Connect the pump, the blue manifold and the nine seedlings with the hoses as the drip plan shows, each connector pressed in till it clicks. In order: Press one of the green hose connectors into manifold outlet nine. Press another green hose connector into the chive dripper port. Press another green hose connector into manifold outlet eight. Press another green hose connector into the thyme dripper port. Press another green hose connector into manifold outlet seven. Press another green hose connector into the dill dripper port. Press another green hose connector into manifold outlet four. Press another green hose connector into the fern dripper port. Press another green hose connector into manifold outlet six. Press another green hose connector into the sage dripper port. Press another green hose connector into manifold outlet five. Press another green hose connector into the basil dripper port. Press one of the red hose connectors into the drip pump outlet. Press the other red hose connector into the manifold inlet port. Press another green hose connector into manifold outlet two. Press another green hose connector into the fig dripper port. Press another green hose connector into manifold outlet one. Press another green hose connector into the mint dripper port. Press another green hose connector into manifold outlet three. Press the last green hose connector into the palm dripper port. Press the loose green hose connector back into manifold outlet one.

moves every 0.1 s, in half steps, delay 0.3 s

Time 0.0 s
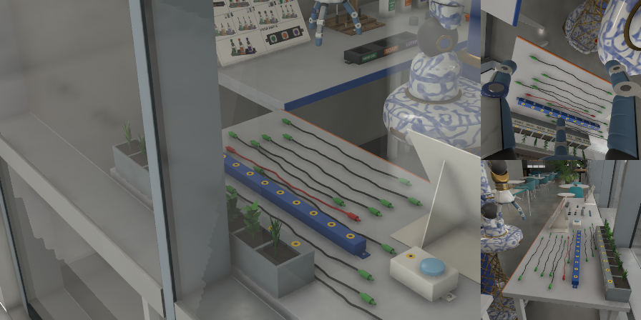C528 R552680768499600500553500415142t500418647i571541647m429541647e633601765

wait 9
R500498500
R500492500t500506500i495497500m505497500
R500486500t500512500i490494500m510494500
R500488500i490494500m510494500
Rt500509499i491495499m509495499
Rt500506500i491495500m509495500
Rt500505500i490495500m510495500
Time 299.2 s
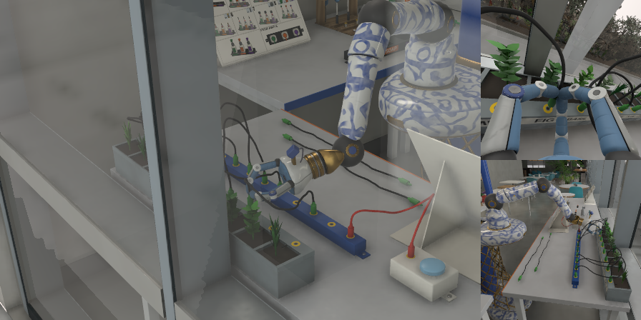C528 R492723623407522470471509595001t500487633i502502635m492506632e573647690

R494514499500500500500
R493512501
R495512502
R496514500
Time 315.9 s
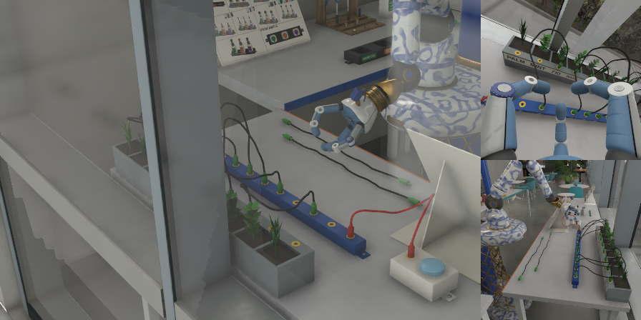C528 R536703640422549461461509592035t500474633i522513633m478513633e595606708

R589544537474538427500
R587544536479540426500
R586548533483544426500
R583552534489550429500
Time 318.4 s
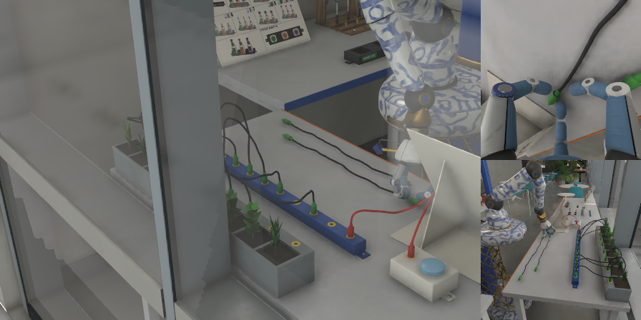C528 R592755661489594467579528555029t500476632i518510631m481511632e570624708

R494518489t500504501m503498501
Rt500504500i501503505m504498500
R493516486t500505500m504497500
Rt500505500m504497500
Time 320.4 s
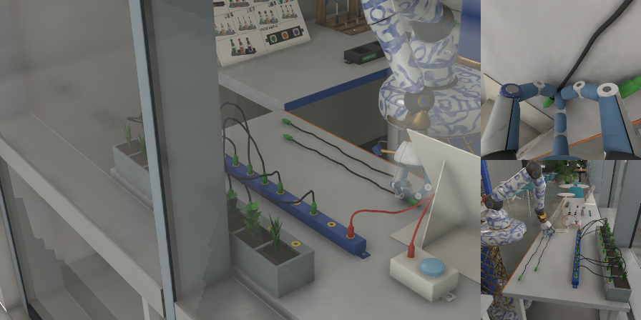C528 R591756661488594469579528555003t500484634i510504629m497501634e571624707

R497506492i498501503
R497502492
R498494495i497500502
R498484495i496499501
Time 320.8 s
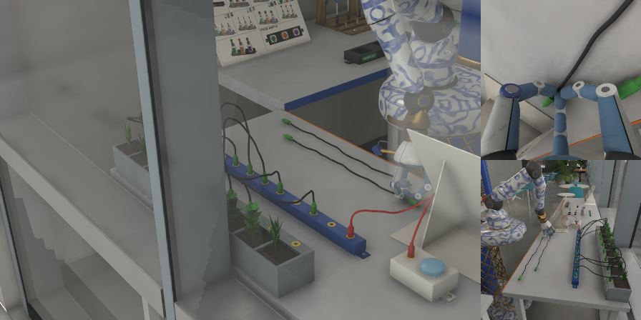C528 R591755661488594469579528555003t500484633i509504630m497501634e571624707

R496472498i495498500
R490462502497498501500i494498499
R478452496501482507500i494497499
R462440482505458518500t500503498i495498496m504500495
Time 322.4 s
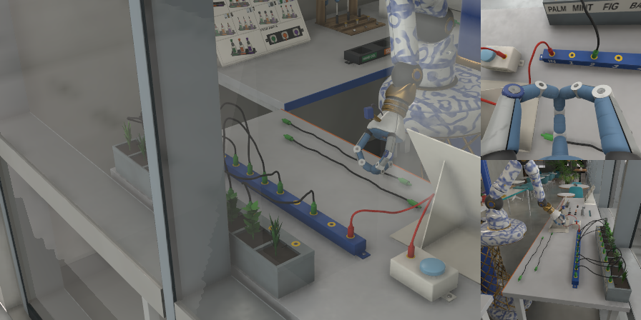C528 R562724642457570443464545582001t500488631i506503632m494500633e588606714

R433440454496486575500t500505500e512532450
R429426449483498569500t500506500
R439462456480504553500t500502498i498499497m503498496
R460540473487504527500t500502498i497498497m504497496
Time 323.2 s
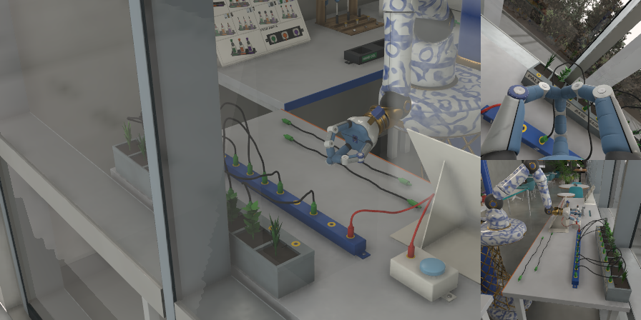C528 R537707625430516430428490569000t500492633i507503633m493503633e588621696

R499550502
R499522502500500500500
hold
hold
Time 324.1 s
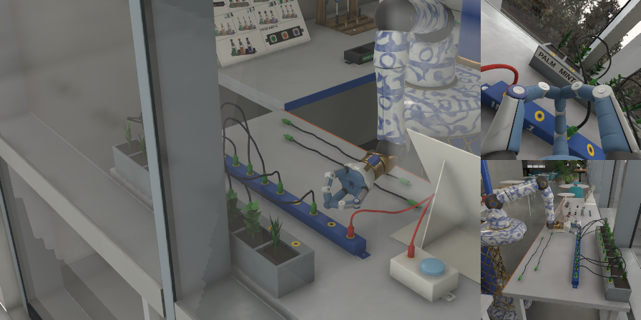C528 R536733624430513430429490569000t500492633i507503633m493503633e582645685

R514394513496500498500t500487501i512507500m486507500e527402541
R533416529486500487500t500484500i515509500m484509500
R554460540475500473500
R561504544460502457500m494504500
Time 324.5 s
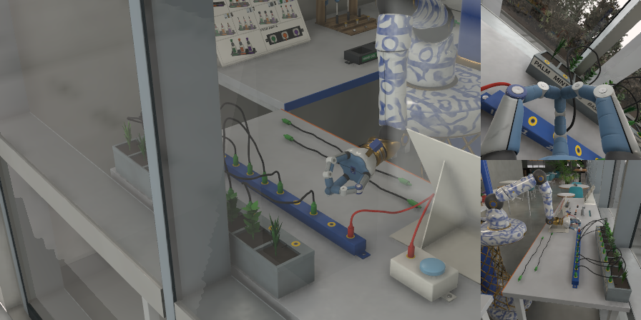C528 R537721625430513430429490569005t500489632i509505632m490504633e584636688

R565528541451504444500m498502500
R563534540453506434500m500501500
R562530537463508428500
R557526533476510423500m501500500
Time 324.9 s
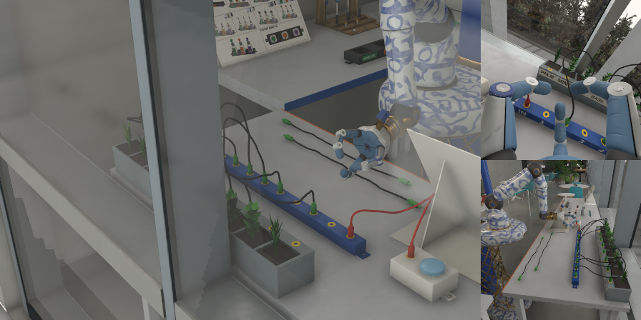C528 R548714633433514428430521569035t500475632i522512632m477512633e585625695

R552522531489512418500m501500500
R548520529498516418500
R548518529506520419500e504436568
R548520529513526420500
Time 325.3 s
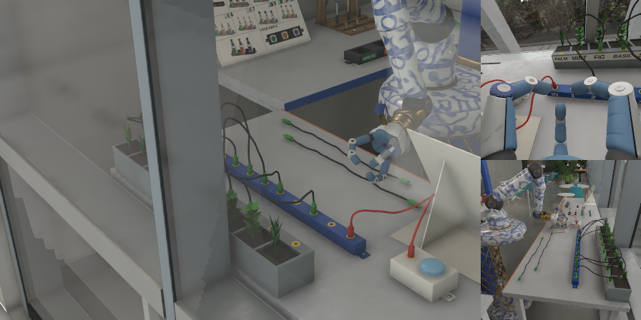C528 R559720640438527427453562563035t500474632i522513632m477513633e578625699

R547522533516532422500
R543526535519538425500
R541528535523540431500
R536526528525538441500
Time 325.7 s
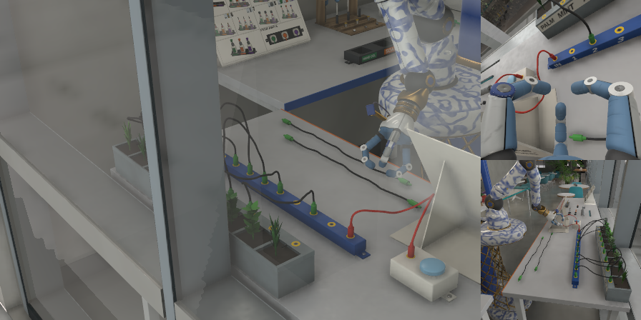C528 R571726647455564438510573568035t500475632i522513632m478513633e578613712

R531526523524532452500
R527526517525530461500
R525528512527526466500e506510477
R529534509530524468500e455538484
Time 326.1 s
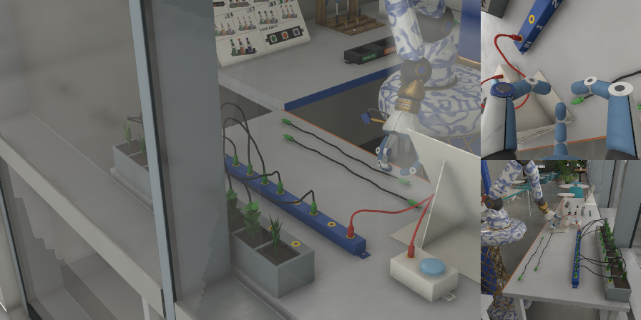C528 R579732654475588459556548567035t500475632i523513632m478513633e581607719

R531542514534520469500e422560488
R530542512527514475500
R527538504518506484500
R518528499510502493500
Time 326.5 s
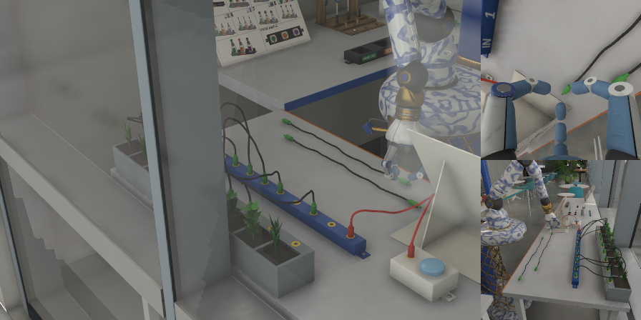C528 R585739657492598480577519561035t500475632i523513632m478513633e582609715

R509514500503500497500
R502502501
hold
hold
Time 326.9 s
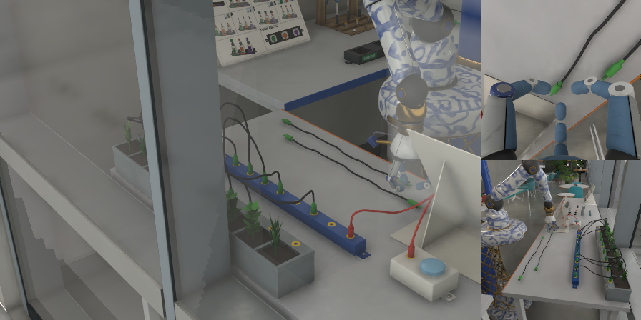C528 R590746658500600492580504559035t500475632i523513632m478513633e573619711

R505524503497506492500t500501500i499500500m501500500
R512546503493512486500m502499499
R508550502492510488500t500504498i495497497m506497497
R504538502496504494500t500504500i496498500m503498500
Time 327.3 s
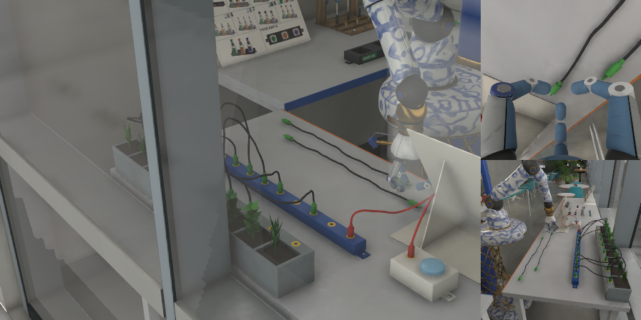C528 R590746658501600492580504559035t500475632i523513632m478513633e572619711

R502526501t500501499i498499499m502499499
R500518500t500500502i500500502m500500502
R498512499t500503501i497498502m503498501
Ri499499503
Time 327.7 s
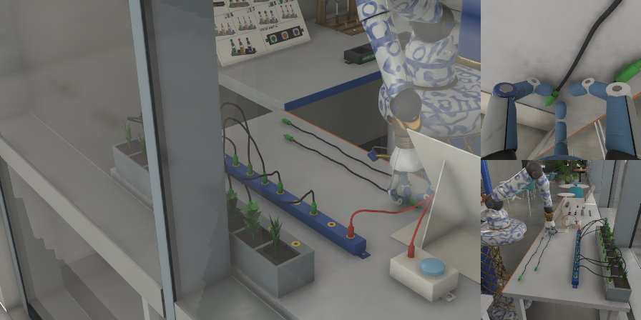C528 R592756659508599488584500555027t500478632i519511631m482511631e570625708

R497508497t500503501i499499503m504498500
R497508497t500503501i499499503m505497500
R497508497
Rt500502501i500498503m504497500
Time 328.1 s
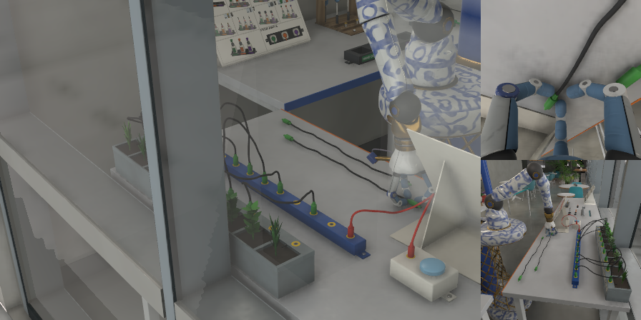C528 R591757659508599488584500555021t500481631i515509629m483510633e570626706

R497508497t500500501i499498503m500499500
Rt500497501m499500500
Ri499499503m499500500
R497506497i499499503
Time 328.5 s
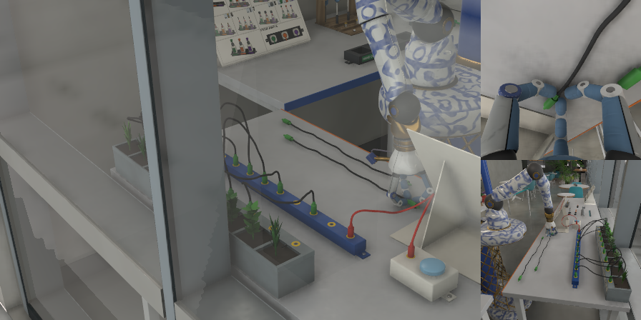C528 R591757658507599488584500554014t500484631i512508630m488507632e569626707

Rt500498502
Ri499499503
Ri499499503
Ri499498503
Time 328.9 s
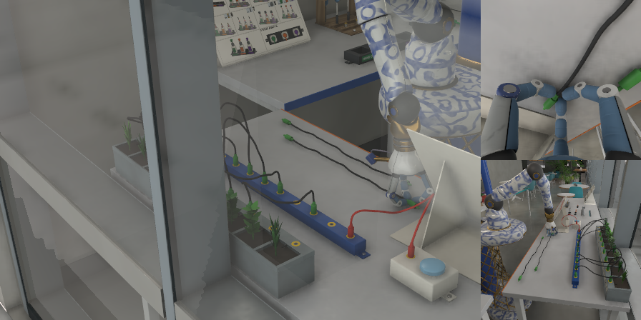C528 R591757658508599488584500555012t500483631i508506630m487508632e569626707

Ri499498503
R499502497i499498503
R499500497i499498503
R499496497i498498502
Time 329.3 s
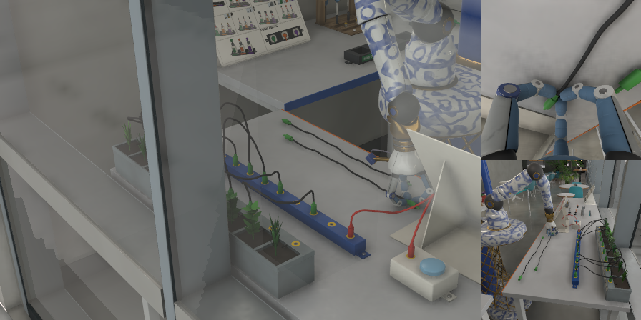C528 R590757658508599488584500555009t500483631i505504630m487508632e569626707

R498490499i497498501
R500480500i496498500
R499472502t500505498i496498496m505497497
R494466504500498500500t500509496i493496493m510495494
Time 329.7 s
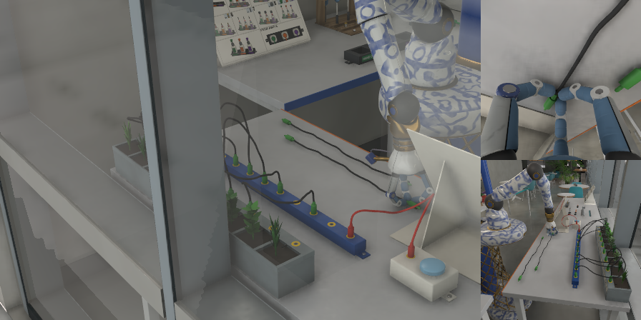C528 R590756658508599488584500555009t500482632i504502632m487507632e569626707

R483458503499492502500t500511494i490494490m513493491
R466444493495466506500t500503502i500500503m502499502
R452434480491440514500t500503502i503503503m502499502
R446436473485428524500t500503502m503499502
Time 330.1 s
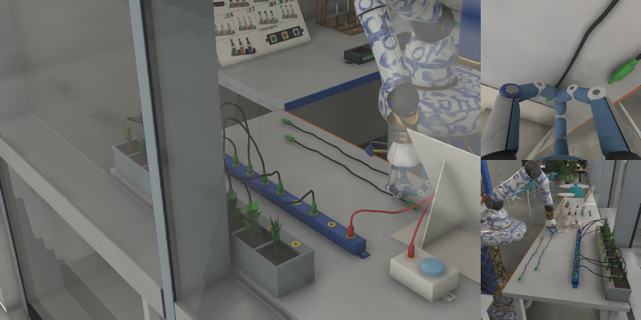C528 R590751658508599488584500555002t500486631i500500630m489506631e568623711

R449446468479424532500t500506500m505497500
R450454466474426543500t500506500m506497499
R447458467472432551500t500506499m506497498
R449458468474438556500t500503497i497497497m505497496e554456498
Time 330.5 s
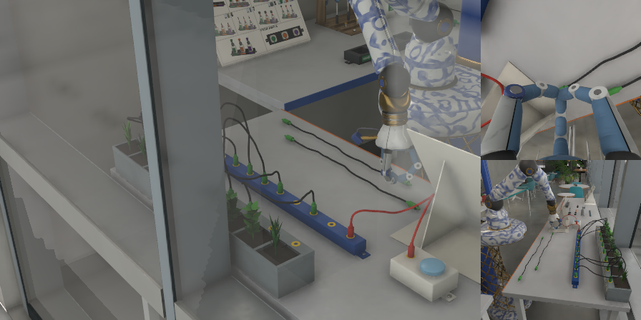C528 R581738655503599483559512580001t500488633i502502633m490506634e565619721

R450460466479440561500t500503497m505497496e530476501
R448460465484444568500e506494501
R447460462487448571500i497497497
R448458460490452575500
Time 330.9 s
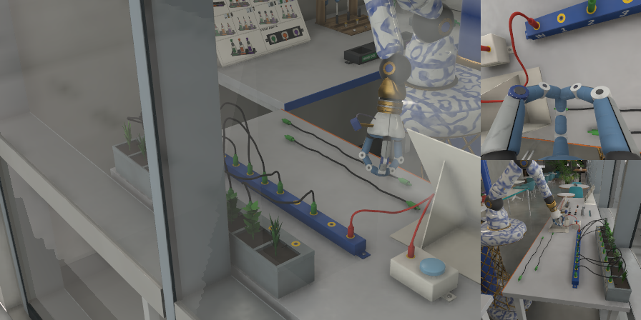C528 R568728646480590460498540592000t500492634i504503633m492504634e573610724

R446460460494456579500
R447456458495462582500
R442450458493472583500i498497498m504498497
R435436455484486583500t500503498
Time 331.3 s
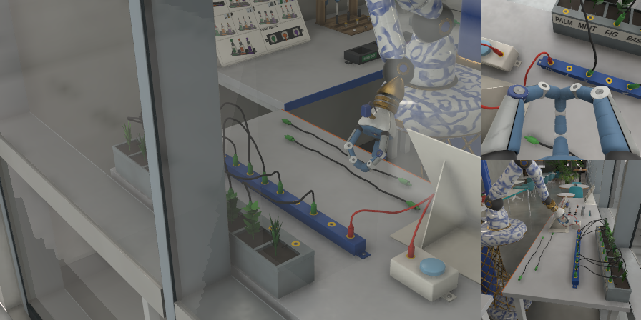C528 R556719638456569443447531579000t500491633i504503633m492504634e573610723

R434436452474498576500
R450492459475504554500
R468564474482504529500m503498497
R484616486t500502498
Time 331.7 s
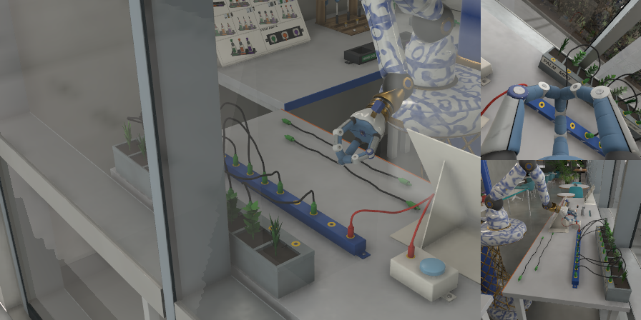C528 R543706629436534431426497567000t500491633i504503633m492504634e573615716

R494632495
R500610500499500502500i499498498m503498497
R502574501
R502536501i499498498
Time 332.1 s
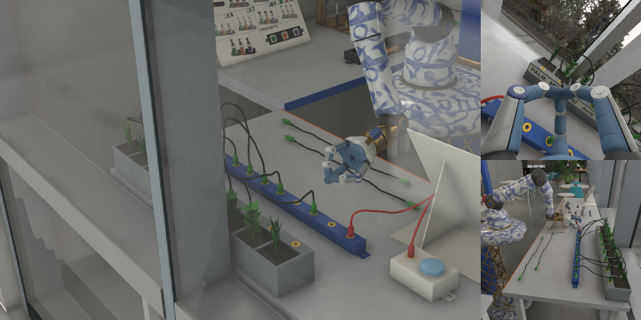C528 R536716624430515430429490569000t500491633i504503633m492503634e566634703

hold
hold
hold
R501480503t500500499i500499499m501499498
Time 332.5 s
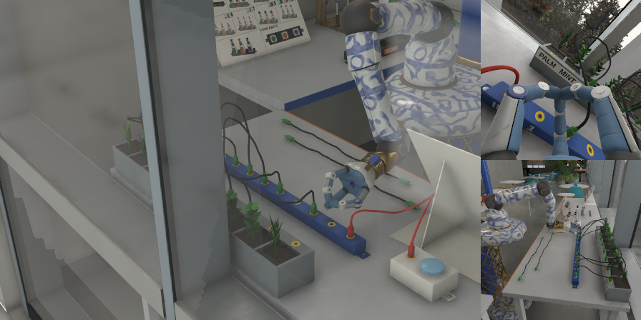C528 R536733624430513430429489570000t500491633i505503632m492503633e564650697

R505454504t500499499i503500500m500500499
R510414511t500493499i510505500m493504499
R517388516500500496500t500486500i516508500m487508500
R535412534501502474500t500484500i517510500m485509500
R552456546502506453500t500488501i512507501m489507501
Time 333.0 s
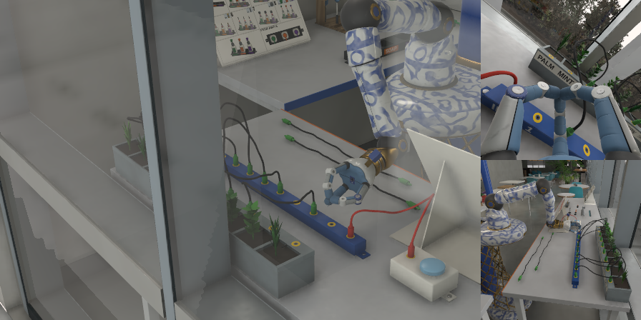C528 R537729625430514430429490569001t500490633i505503632m491503633e564646698

R555498548502514433500t500495500
R552520544501522421500i502501500m498502500
R551528541503530418500m500501500
R550526541505536418500i499500500
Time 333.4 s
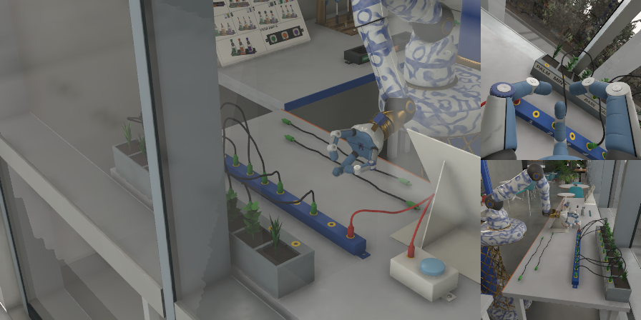C528 R543712631432526431429501570034t500475633i522512632m478511632e568625709

R550524539506544421500m501500500
R550524539508548425500t500501500m501500500e513474530
R549526536513554429500i499500500e508486517
R548528535517558435500e497500505
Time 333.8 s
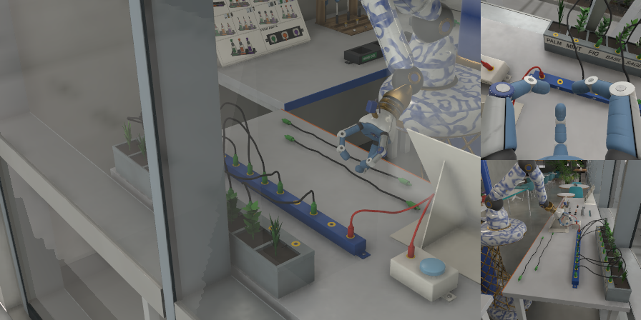C528 R553717639442557442450531580037t500473633i524513632m476513633e570614720

R549530532523562440500e483518494
R547534531527566446500e467538485
R547540531529570452500
R546546530529574461500
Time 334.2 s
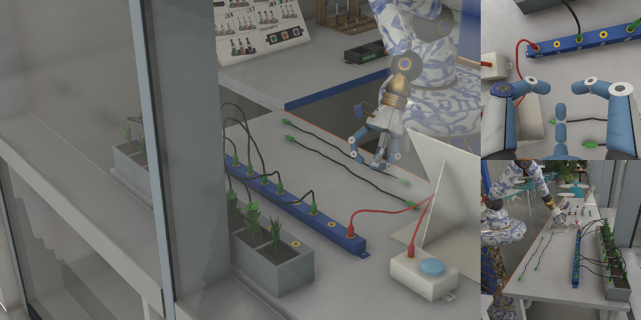C528 R565724648465587466507539592036t500474632i523513632m477513633e571611724

R549556532523576473500
R547566531516570483500
R536560521508546493500
R523548508503520497500
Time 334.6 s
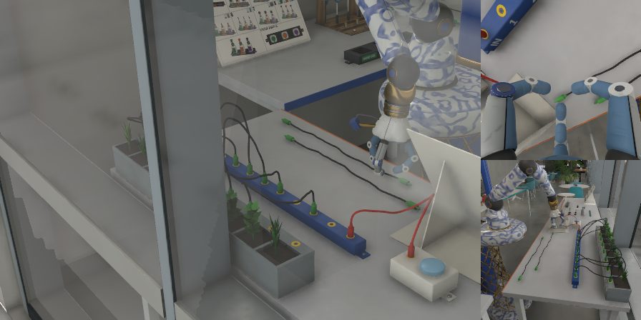C528 R575733656488599495560511579036t500474632i522513632m477513633e565619720

R513526501
hold
R500500500
hold
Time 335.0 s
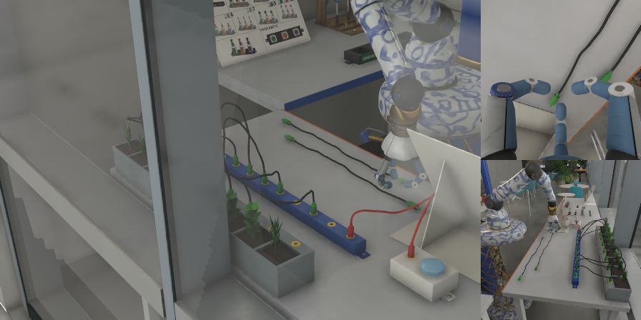C528 R583745660496600505584501555036t500474632i522513632m477513633e565626712

hold
hold
R505522518494488495500
R511544534489478490500t500502499i496498498m504498498
R511548529491484491500t500502500i498499500m502499500
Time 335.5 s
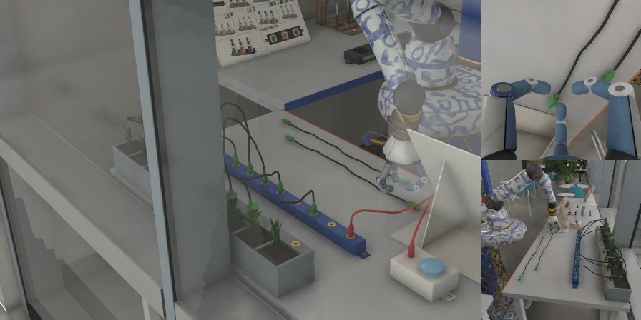C528 R584746660496600506584500555036t500474632i522513632m477513633e565626711

R506538511t500501499i498499499m502499499
R502528501t500504499i495497498m505497498
R500520500t500503501i497498501m503498501
R498510499t500503501i497498501m503498501
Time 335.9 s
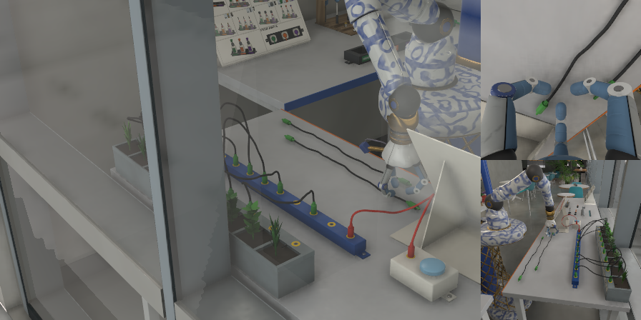C528 R585753664500600500578500563032t500476632i520512632m480512632e563628712

Rt500502502i498498502m502499502
R496506498t500502501i497498501m503498501
Rt500503501i497498501
R496508498t500503501i497498501m503498501
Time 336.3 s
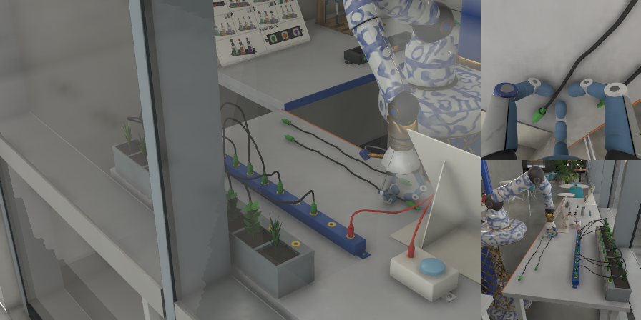C528 R585757664500600500578500563024t500479631i517510631m483510631e562631710

Rt500503501i497498501m503498501
R496506498t500503501i497498501
Rt500503501i497498501m503498501
R498506499t500503501i497498501m503498501
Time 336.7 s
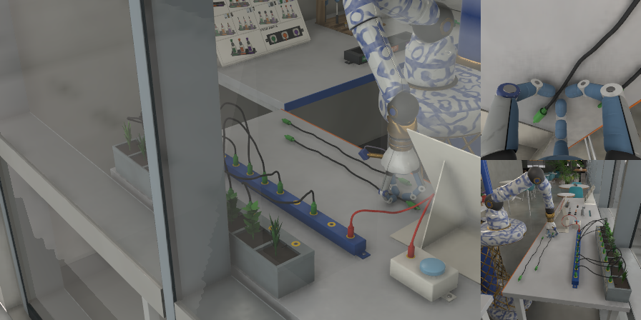C528 R585757664500600500578500563016t500483631i513508631m486508631e562631711

R498506499t500503501i497498501
Rt500503501i497498501m503498501
Rt500503501i497498501m503498501
R496504505t500504501i497498501
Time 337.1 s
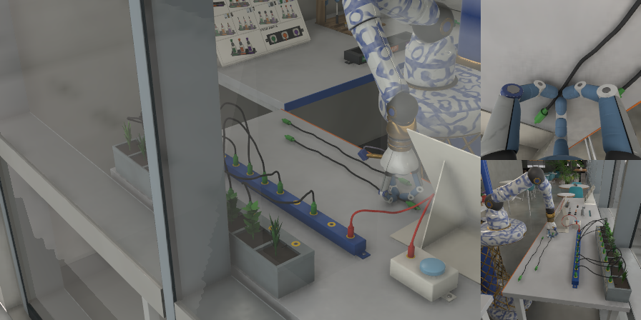C528 R584757664500600500578500563008t500487631i509506631m490506631e562631711

R493504510i496497501m503497501
R484504519t500499500i501500500m504497500
R476504528t500501499i499499499m501499499
R471506535t500505496i494496495m506497495e482498529
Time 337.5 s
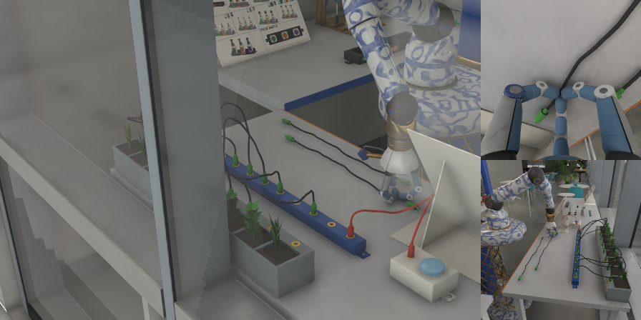C528 R584756664500600500578500563004t500489633i507505633m492505633e562631711

R470504537t500509495i489493492m510495492
R473504534t500511494i487492490m513493490
R479504526t500510494m512493491
R489502515t500504496i494496494m505497494
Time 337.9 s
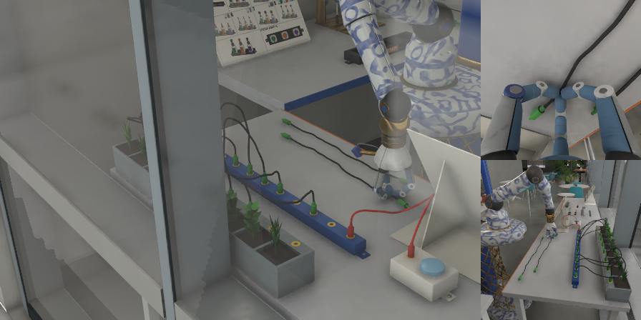C528 R581756667500600500578500563003t500488633i508505633m492504633e560630715

R495500506t500492501i506503499m494503499
R497498501t500485501i514508500m486508500
R500494500t500484502i516509501m483509502
R500484500t500486502m487507502
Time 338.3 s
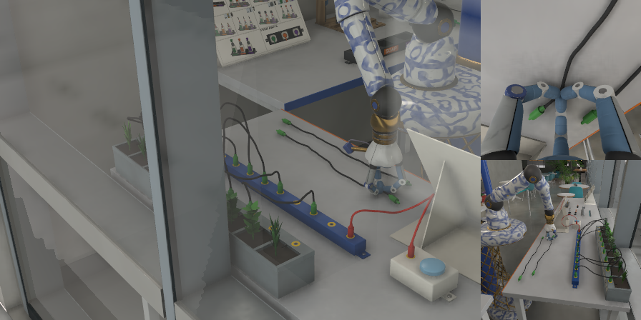C528 R576756673500600500578500563001t500490632i507505632m493504632e558629719

R501474498t500495500i505503501m494503501
R504472486503502503500t500500499
R511476472506506505500
R515478463510510507500
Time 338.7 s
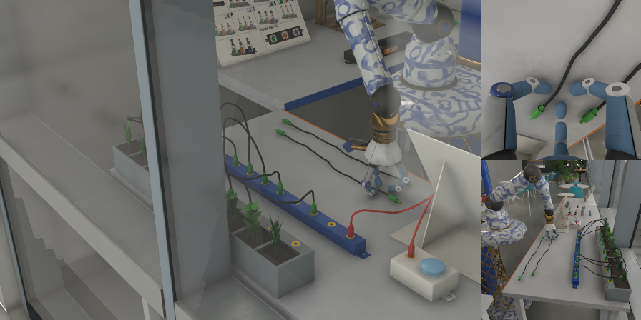C528 R576755673500600500578500563034t500474634i521512632m479512632e558628720

R515480463510510507500t500501500
R515480463510508507500
R516480466508508506500
R510486478
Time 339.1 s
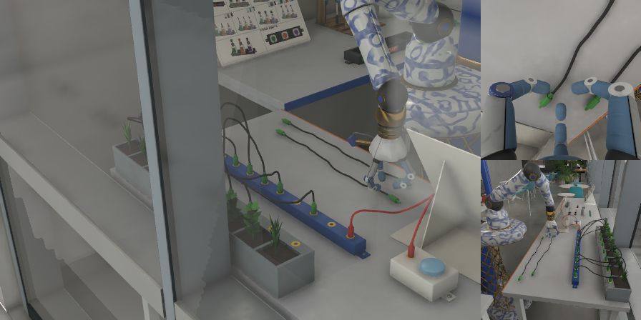C528 R578750669497600504580500560036t500474633i522513633m477513633e562626717

hold
R500500500502500501500
hold
hold
